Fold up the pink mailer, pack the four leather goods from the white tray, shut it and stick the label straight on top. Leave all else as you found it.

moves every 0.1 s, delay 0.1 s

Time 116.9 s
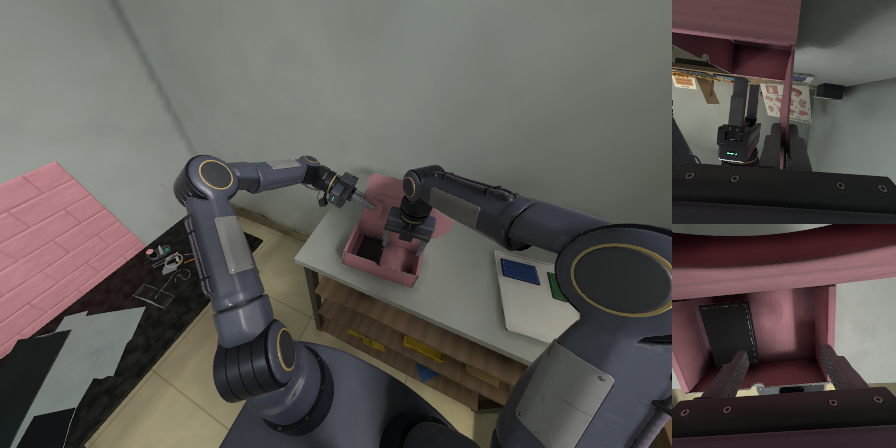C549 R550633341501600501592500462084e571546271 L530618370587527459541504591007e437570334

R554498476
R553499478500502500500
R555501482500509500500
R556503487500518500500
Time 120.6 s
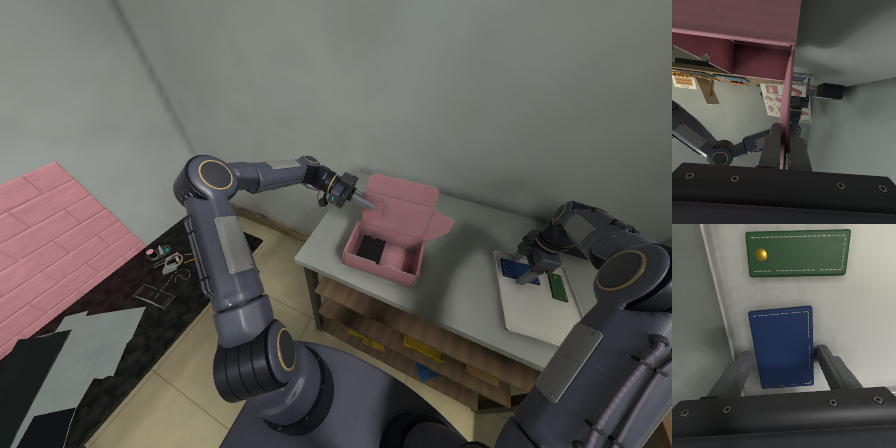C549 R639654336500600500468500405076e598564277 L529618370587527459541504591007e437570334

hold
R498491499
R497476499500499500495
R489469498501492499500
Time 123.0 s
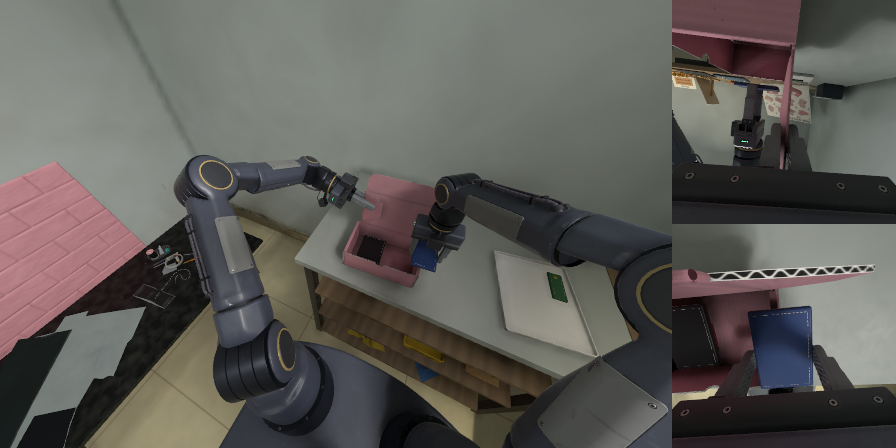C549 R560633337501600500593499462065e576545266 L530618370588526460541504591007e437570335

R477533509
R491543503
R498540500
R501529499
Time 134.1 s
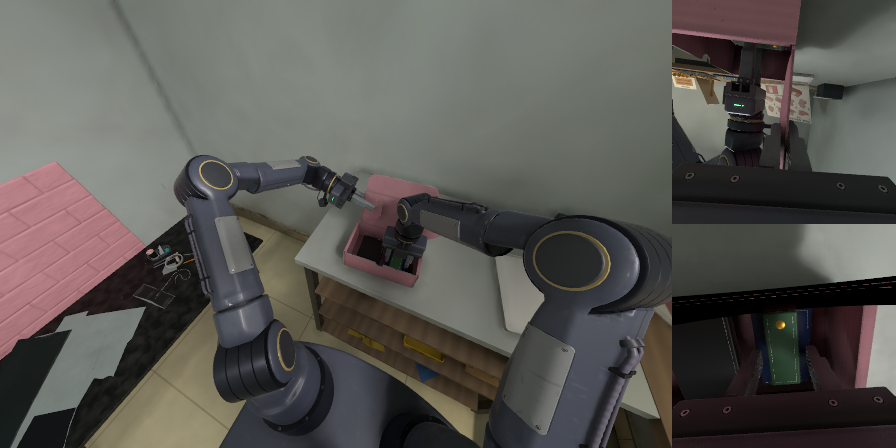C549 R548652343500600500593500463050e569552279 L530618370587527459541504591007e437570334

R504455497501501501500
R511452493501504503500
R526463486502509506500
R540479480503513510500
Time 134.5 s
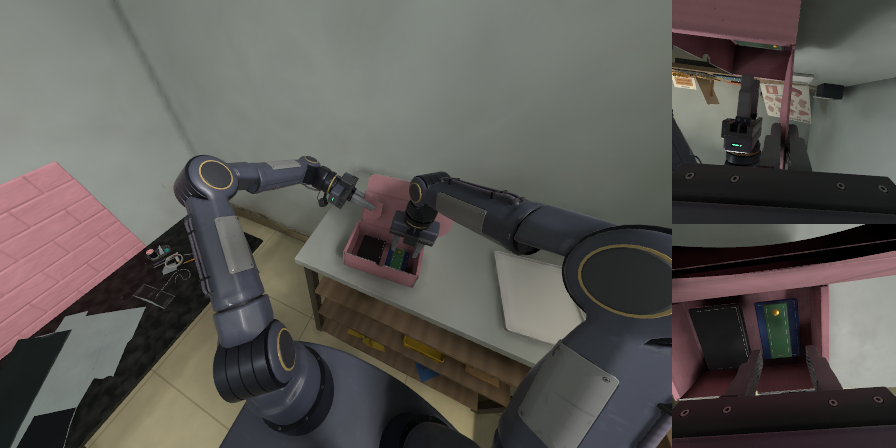C549 R551634341498600502591503459050e571547271 L530618370587527460541503591007e437570334

R547487476503515512500
R547488477502517513500
R538489485501520516500
R530490495501522520500
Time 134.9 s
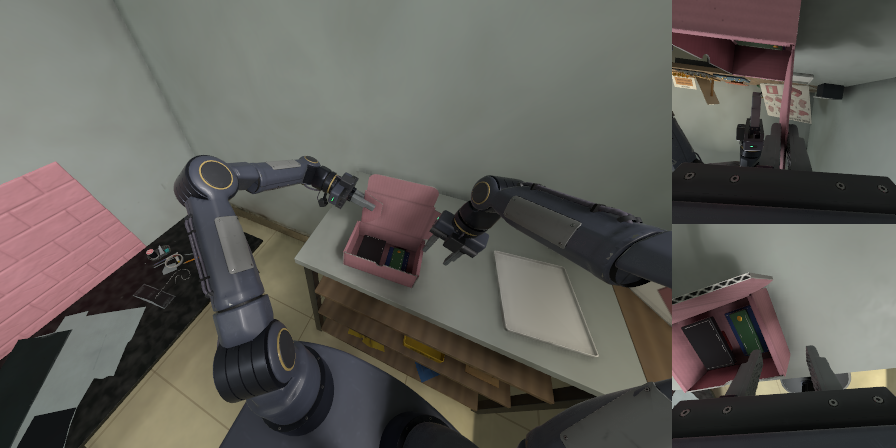C549 R569628332481598508577520439050e583542256 L530618370587527459541504591007e437570335

R523492502500523522500
R518492506499523523500
R512493509497522524500
R510493511495521525500
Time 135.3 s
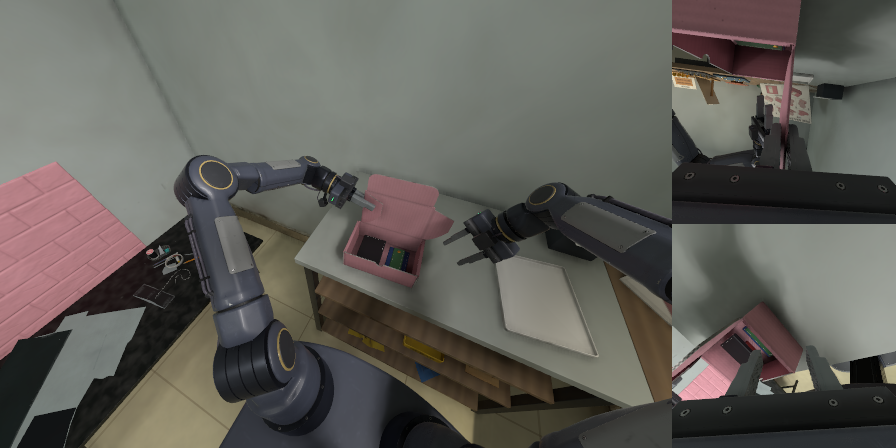C549 R578625334455587518543539419050e591544251 L530618370587527459541504591007e437570335

R509494512494520525500
R508493513493519525500
R507493513492517525500
R507493513490515526500
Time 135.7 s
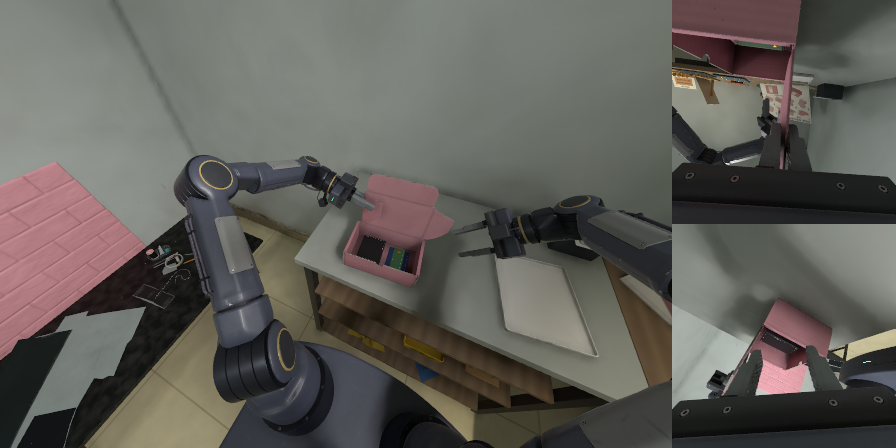C549 R582622339433569527503539408050e598549255 L530618370587527459541504591007e437570335

R508493514489515528500
R508493515489513527500
R510492517488511528500
R510492521488509526500
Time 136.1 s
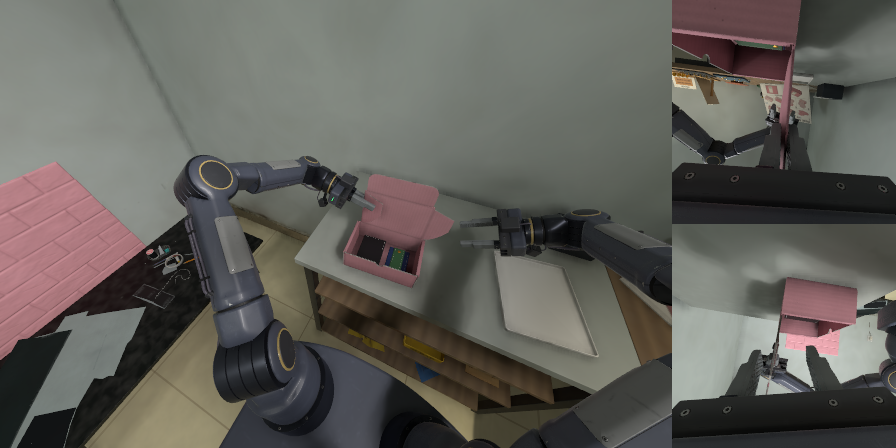C549 R586619346416544533472518406050e606558261 L529618370587527459541504591007e437570335

R508495530490506519500
R503497535494503512500
R489499526
R478499511500501501500
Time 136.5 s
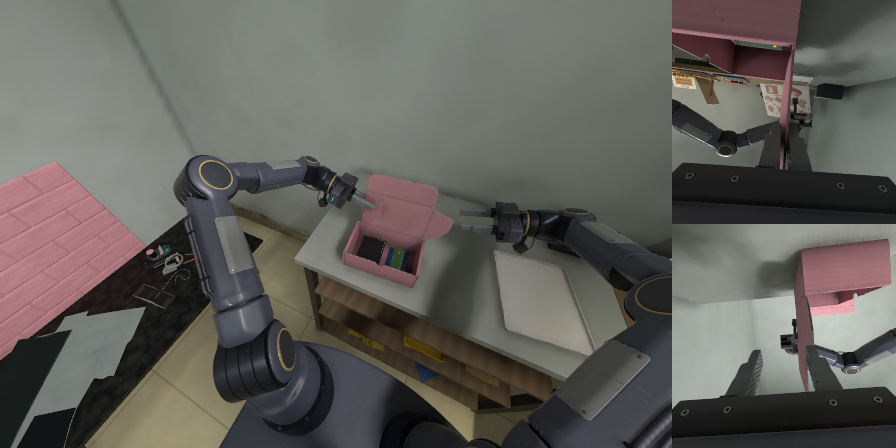C549 R588618358410526535463498407050e611571271 L529618369587527459541504591007e437570334

R474498495
R479498483
R480499479
R478499480
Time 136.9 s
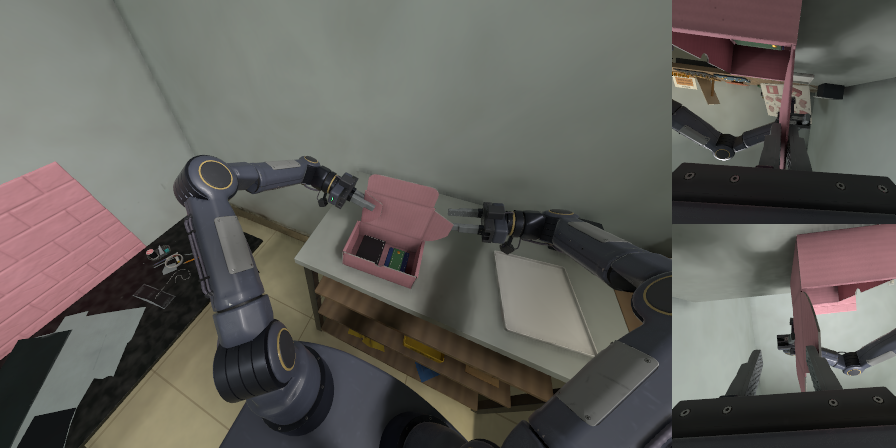C549 R579618356410526536462498407050e608567270 L529618369587527459542504591007e437570334

R473499486
R470499492
R470499502
R472499509
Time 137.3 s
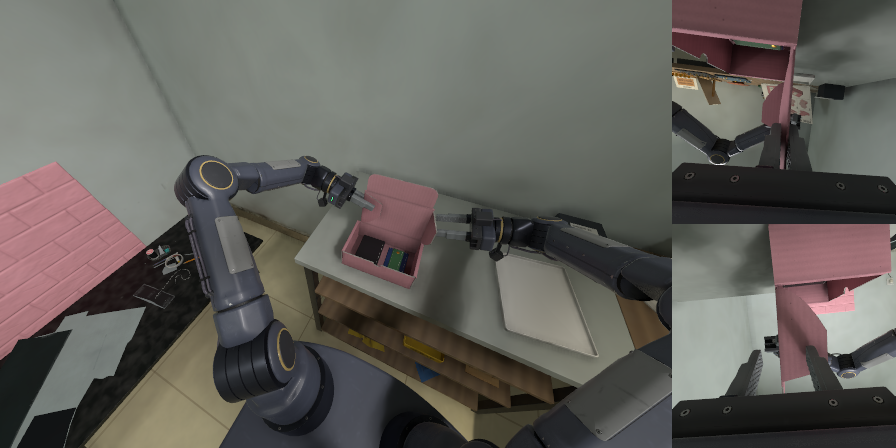C549 R568617351410526536463498407050e606561265 L529618370587527459542504591007e437571335

R475500514
R479500515
R487500510
R495499504
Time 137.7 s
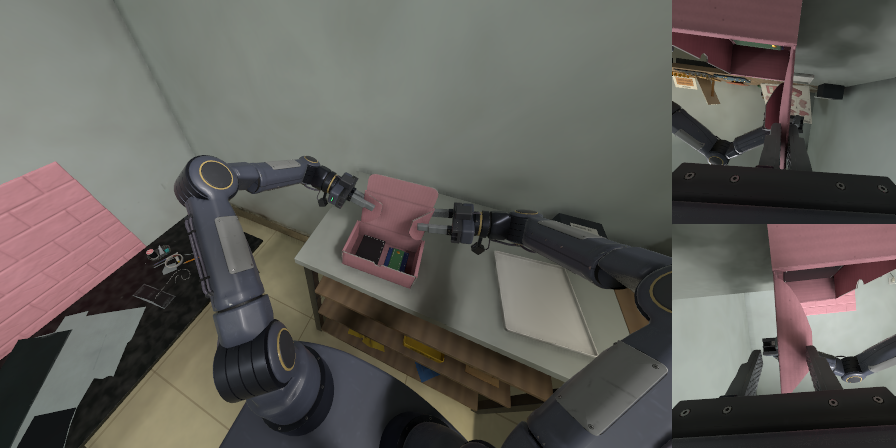C549 R558618357410526535463498407050e603561269 L529618370587527459541504591007e437570335

hold
hold
R500499499500500500460
R500499499500500500460
R500499499500500500460
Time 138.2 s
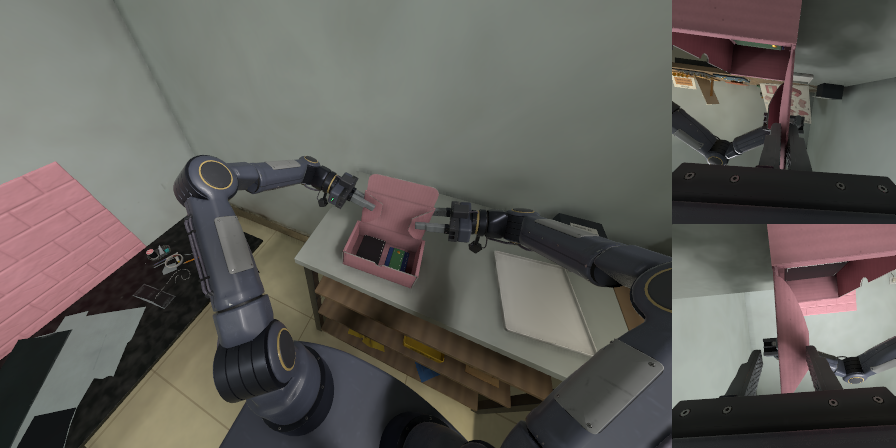C549 R558618358410526535463498407050e603562270 L529618370588527460541504591007e437570334

hold
hold
hold
R500499499500501500461
hold
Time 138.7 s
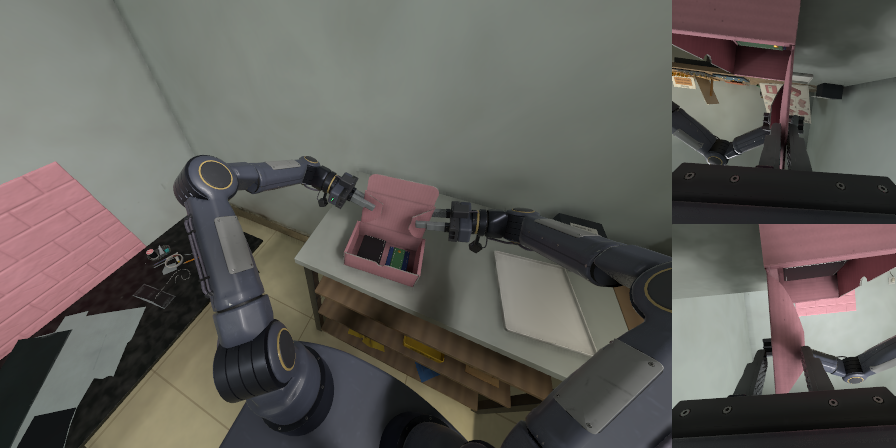C549 R558617358410526535463498407032e603562270 L530618370588526460541504591007e437570334

hold
hold
R500500499501500500497
hold
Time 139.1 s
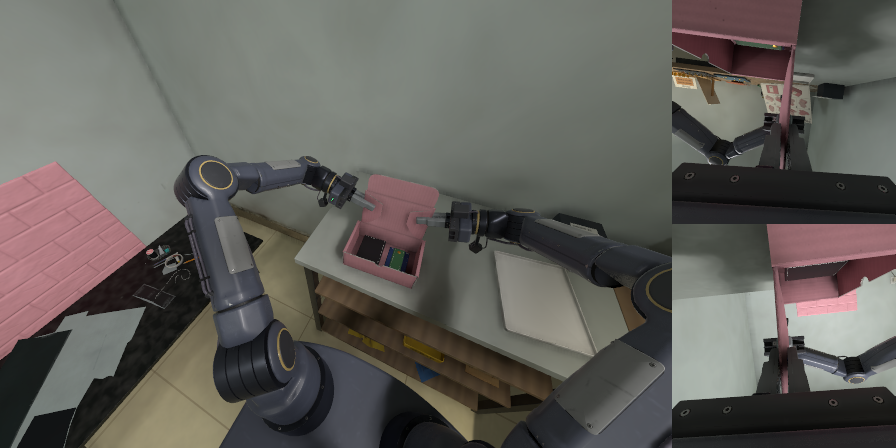C549 R558617358410526536463498407007e603561270 L529618369587526459541504591007e437570335

R500499499
R500499499500500500500
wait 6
L500499499500500500513
hold
hold
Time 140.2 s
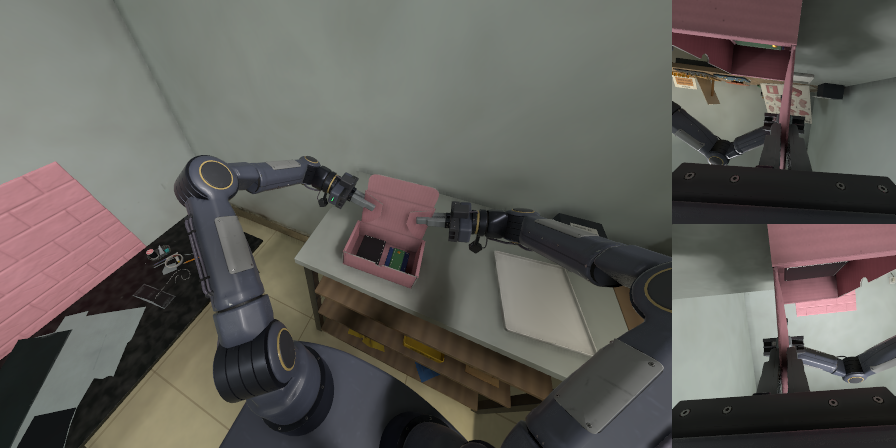C549 R558618358410526535463498407007e603562270 L530618370587526459541503591007e437570335

hold
hold
R500499499 L500499499
L493499501
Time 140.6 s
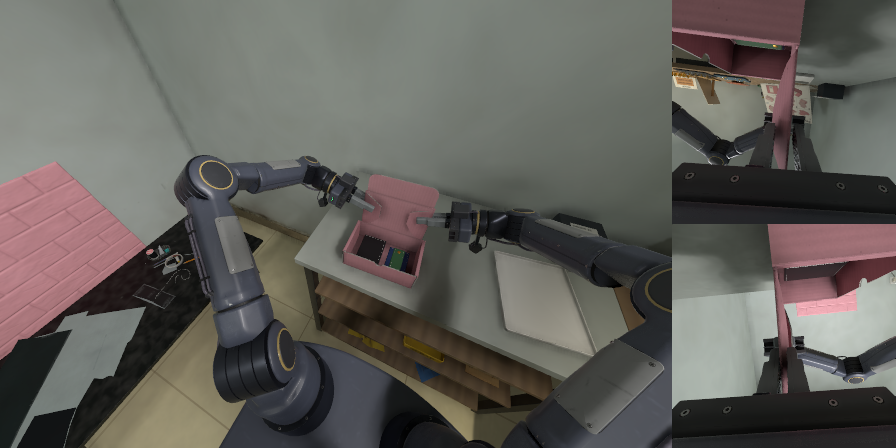C549 R558618358410526535463498407007e603562270 L529618370587526459542503591020e437570335

L481499505
L470499509
L465498511501500500500
R499499496504500499500 L470490509508501502500
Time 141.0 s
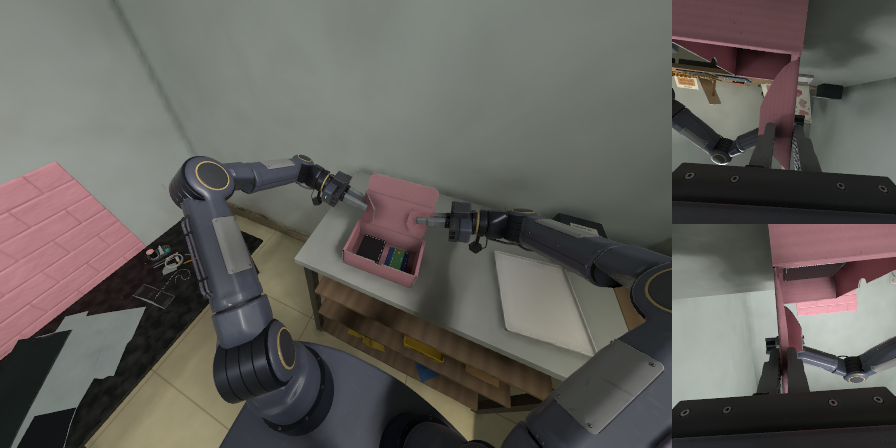C549 R558618358410526536463498407007e603562270 L524618371587526459541503591020e434571334

R497500491510500496500 L478478506518503505500
R496500487515500494500 L488469501526506507500
R495501486517500493500 L492466499529508508500
R496502487517500493500 L497469496529510509500
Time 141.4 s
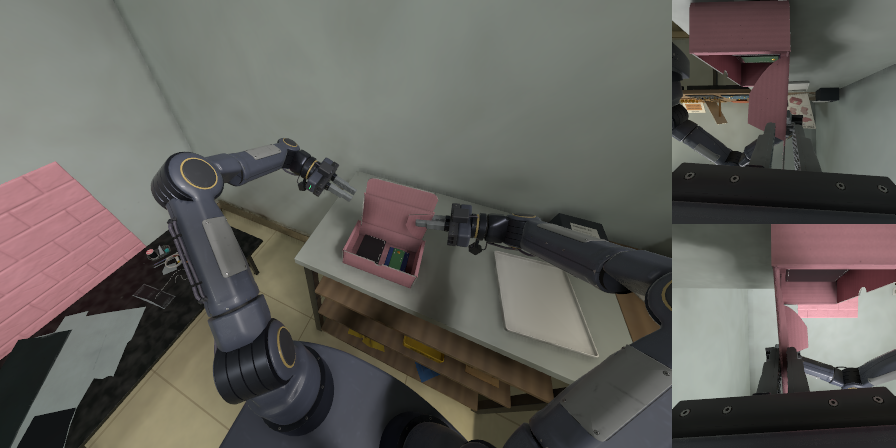C549 R557618356411526538463508408007e604560266 L513612375585537462544490589020e433564327

R496503488517500493500 L502475492528511509500
R496505488517499493500 L508482486527512510500
R495505487517499493500 L512488481526513510500
R495506487517500493500 L516492477525515511500
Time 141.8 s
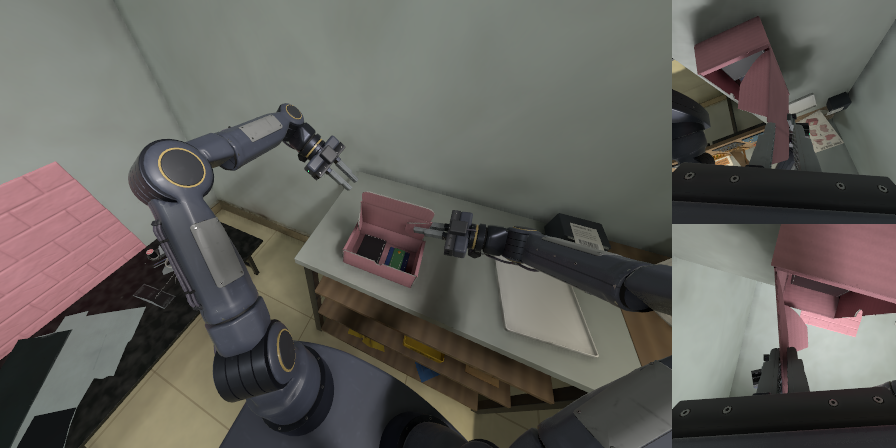C549 R555619350414525545465537414007e605558261 L513600372572564473562460568020e437553318

R496507488517500493500 L519497474524516512500
R496507489517499493500 L521499471523517513500
R496508490517499493500 L521500470522518513500
R497507492513499494500 L521500471520519514500
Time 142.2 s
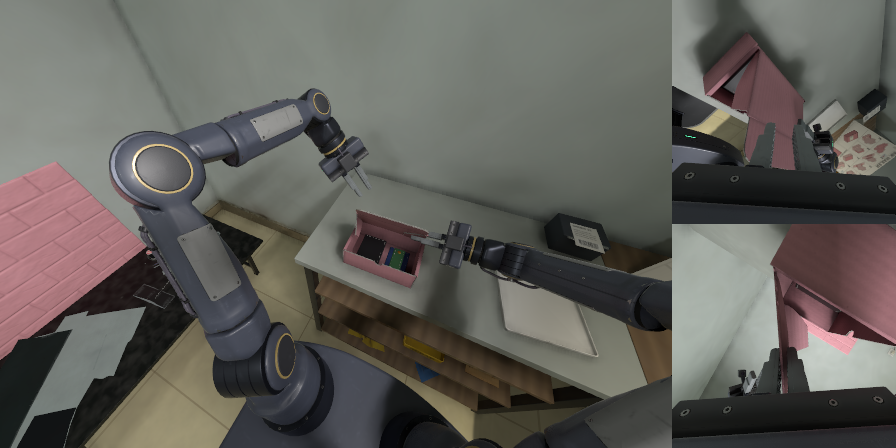C549 R553622346417522551470561426007e608558257 L521598362554583485581454535020e441545309

L521500471519519515500
R500501498502500499500 L522499471518520516500
L521498470516521517500e520500508
L521499470515522518500
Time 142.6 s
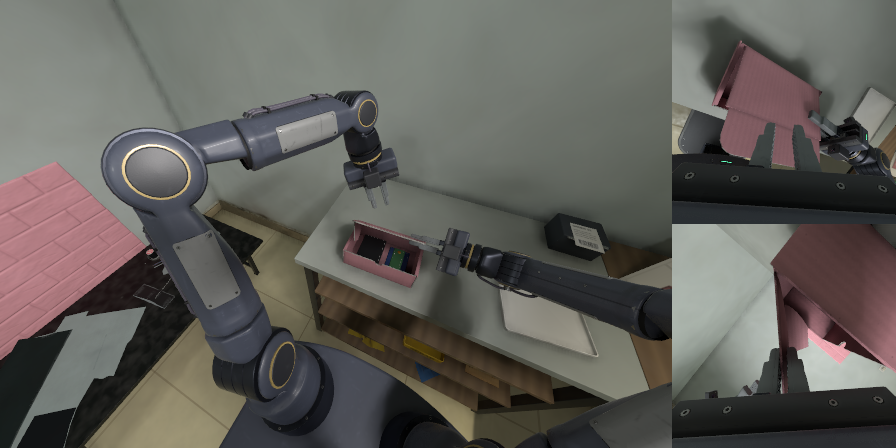C549 R552624344418520554474571434007e610559256 L530598350532595498595468498020e447542306

L520500471513522518500
L516506473510518515500
L508516479506511510500
L501517486503505505500
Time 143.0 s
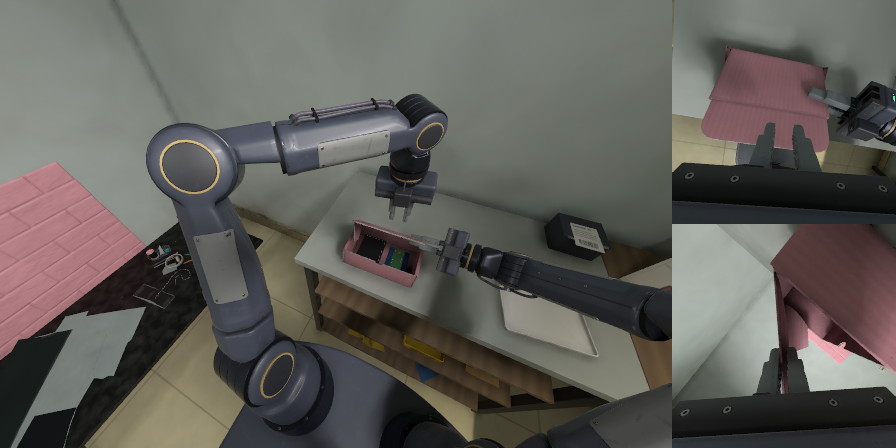C549 R552624344418520554474571434007e610559256 L538599338508599510594496466020e458543310

L499509494
hold
hold
hold
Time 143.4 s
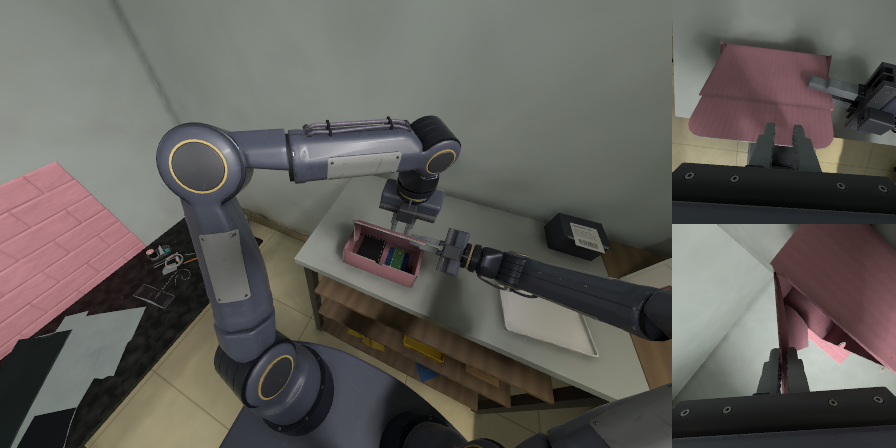C549 R552624344418520554474571434007e610559256 L539603335504599513592501462020e460542311

hold
hold
L498499499
hold
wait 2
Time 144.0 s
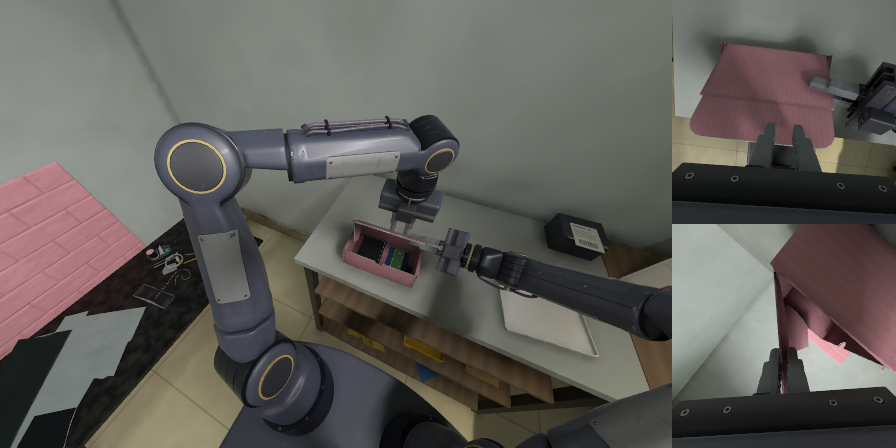C549 R552624344418520554474571434007e610559256 L538603335505599512592501462020e459542310

L499502499500501500480
L498506498500502500500
L497510494501502499500
R499500499501500500500 L495513490502501499500
R499501498502500499500 L495515488503500499500
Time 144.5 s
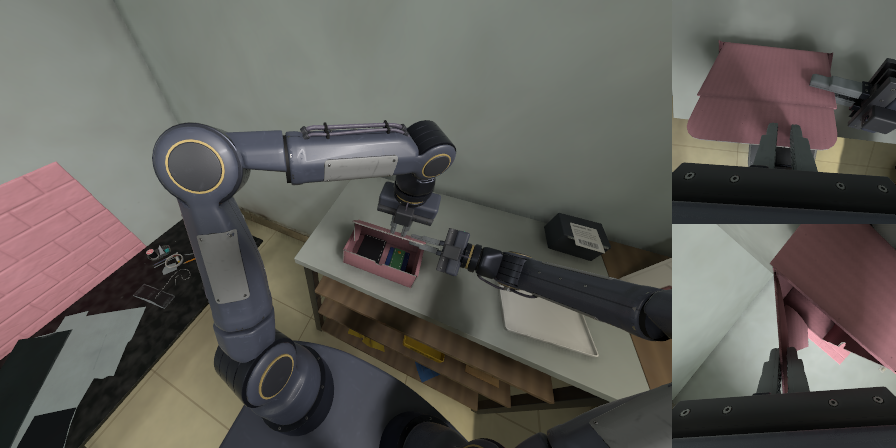C549 R552624344418520553474571434007e610559256 L538606334505599513592500460007e458542310

R499500498503500499500 L495517490503500499500
R499500499 L496518492503500499500
R499499499502500500500 L496519494503500499500
R499499499502500499500 L497520496503500499500
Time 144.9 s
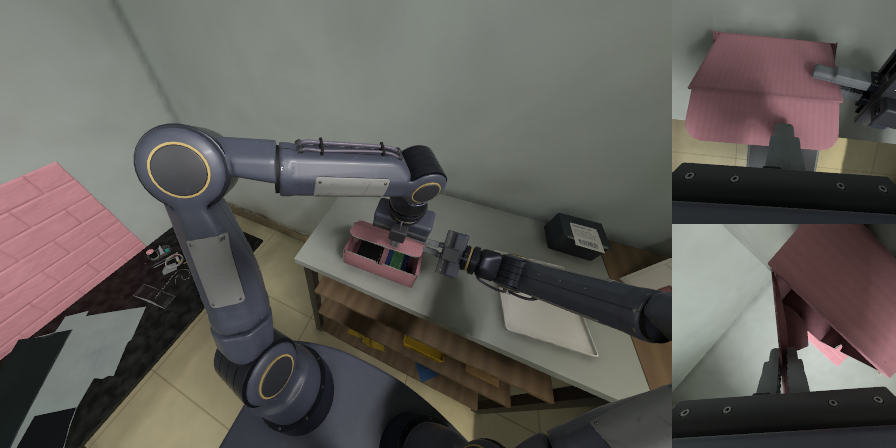C549 R552625343418519554476574437007e610559256 L536612330507598518592501460000e456541307

R499500498503500499500 L498520498503500498500
R499500498503500500500 L499518500504500498500
R498501498502500500500 L500516502504500499500
R498500497502500500500 L500514504504500499500
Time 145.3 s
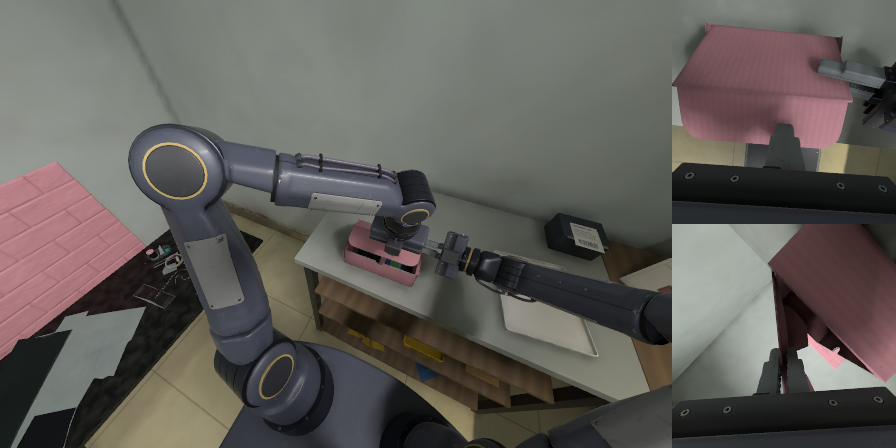C549 R552625343419519555477577440007e611560256 L536620330510597523591500460000e455541306

R498500497503500499500 L501514505504500498500
R497501496504499499500 L502514506504500498500
R497501496504499499500 L502513507504500499500
R497502495505499499500 L503512508504500499500
